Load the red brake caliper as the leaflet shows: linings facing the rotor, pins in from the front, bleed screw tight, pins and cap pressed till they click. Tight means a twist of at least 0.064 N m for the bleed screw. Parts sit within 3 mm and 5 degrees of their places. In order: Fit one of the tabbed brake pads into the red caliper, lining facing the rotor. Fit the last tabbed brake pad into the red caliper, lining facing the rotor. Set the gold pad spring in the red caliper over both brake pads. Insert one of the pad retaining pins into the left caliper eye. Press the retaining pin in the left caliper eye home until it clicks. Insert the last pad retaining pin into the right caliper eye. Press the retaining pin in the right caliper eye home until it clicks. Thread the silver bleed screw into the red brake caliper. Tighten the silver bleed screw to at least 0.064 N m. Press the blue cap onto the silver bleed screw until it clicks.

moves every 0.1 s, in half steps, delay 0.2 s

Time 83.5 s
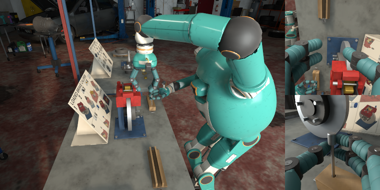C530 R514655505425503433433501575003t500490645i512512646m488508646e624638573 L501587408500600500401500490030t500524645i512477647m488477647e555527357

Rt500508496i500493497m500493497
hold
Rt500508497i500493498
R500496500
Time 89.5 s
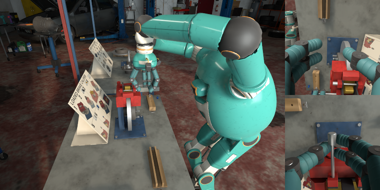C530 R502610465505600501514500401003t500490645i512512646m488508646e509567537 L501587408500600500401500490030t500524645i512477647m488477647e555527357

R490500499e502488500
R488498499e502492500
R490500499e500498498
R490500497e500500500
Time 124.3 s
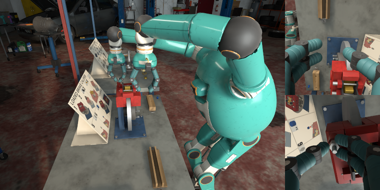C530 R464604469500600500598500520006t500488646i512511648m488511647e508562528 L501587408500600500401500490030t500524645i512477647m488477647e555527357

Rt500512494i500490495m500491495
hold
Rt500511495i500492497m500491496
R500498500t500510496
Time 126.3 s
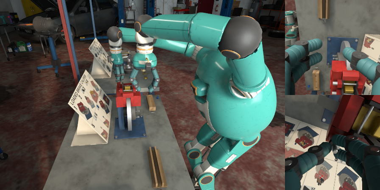C530 R464604470500600500530500405000t500490644i512507646m488509646e508560529 L501587408500600500401500490030t500524645i512477647m488477647e555527357

R502498500498616500500
R502498498500614500500
R502498498500614498500e504490500
R502498498500616498500
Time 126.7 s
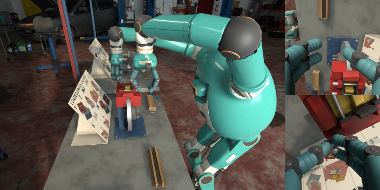C530 R465604470500600500446500416000t500490645i512507646m488508646e509559530 L501587408500600500401500490030t500524645i512477647m488477647e555527357

R500498498500616500500
R500498498500614500500t500511495i500493497e504490500
R500498498500616500500
R498498498500616500500e504484497
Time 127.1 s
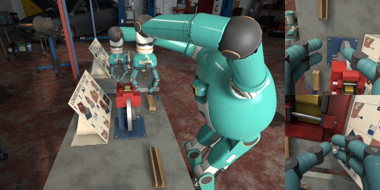C530 R465604469500600500401500487000t500490645i512507646m488508646e509557529 L501587408500600500401500490030t500524645i512477647m488477647e555527357

R498498498498614500500
R498498498498614500500
R498498498500616498500
R498498498500616498500e503484490
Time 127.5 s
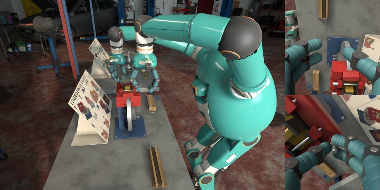C530 R465604469500600500426500567000t500490645i512507646m488508646e510555529 L501587408500600500401500490030t500524645i512477647m488477647e555527357

R496498500500614500500
R498498500500606500500t500509496i500495498m500494498
R498498500500568500500t500503499i500498499m500498499
Rt500499500i500501500m500501500
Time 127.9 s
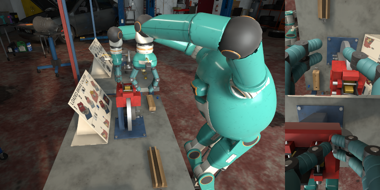C530 R465605469500600500502500600000t500490645i512507646m488508646e511552527 L501587408500600500401500490030t500524645i512477647m488477647e555527357

Rt500498500i500502500m500502500
Rt500497500i500503500m500503500
Rt500496500i500504500m500504500
hold
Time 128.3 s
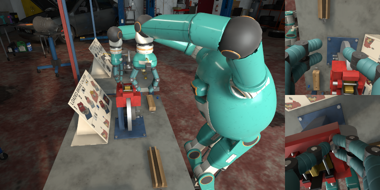C530 R464604469500600500512500599005t500488645i512509646m488511646e511552527 L501587408500600500401500490030t500524645i512477647m488477647e555527357

Rt500499500i500503500
hold
Rt500500499i500503500
R500500500500492500500t500499500m500501500
R502500502500452500500
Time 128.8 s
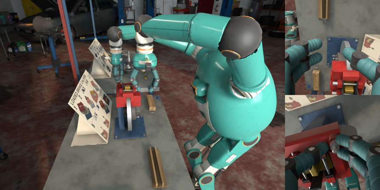C530 R464604469500600500512500599011t500485645i512513646m488514646e511552527 L501587408500600500401500490030t500524645i512477647m488477647e555527357

R502500502500408500500e501506508
R502500502500390500500i500501500m500501500
R502500502500386500500t500499500
R502500502500386500500e498510504
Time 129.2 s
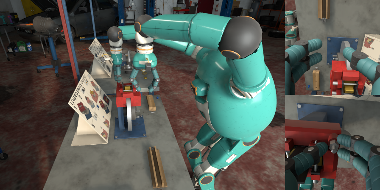C530 R465604469500600500456500590013t500484645i512515646m488515646e510554528 L501587408500600500401500490030t500524645i512477647m488477647e555527357

R502500502500386502500
R502500500500384502500
R500500502500384500500e500504502
R500500502500386500500
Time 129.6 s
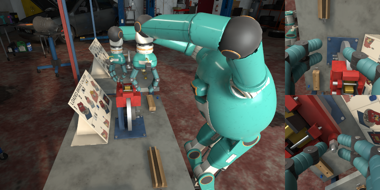C530 R465604469500600500403500524015t500484645i512515646m488515646e509556529 L501587408500600500401500490030t500524645i512477647m488477647e555527357

R500500502500386502500
R500502502502384500500
R498498502502384500500e499504496
R498500500500386500500
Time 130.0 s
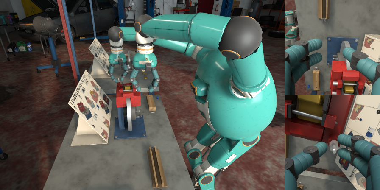C530 R465604470500600500419500441015t500484645i512515646m488515646e509558529 L501587408500600500401500490030t500524645i512477647m488477647e555527357

R498500500500386502500
R498500502500384502500
R498500500500384500500e498504498
R498500500502386500500
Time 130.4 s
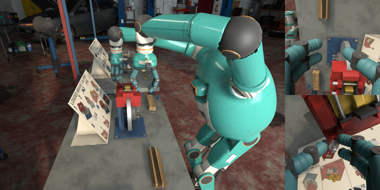C530 R465604470500600499493499400015t500484645i512515646m488515646e509560529 L501587408500600500401500490030t500524645i512477647m488477647e555527357

R498500498500386502500
R498498498500384500500e500504498
R500502500502384500500t500503500i500496500m500497500
R500500498500386502500t500504500m500496500
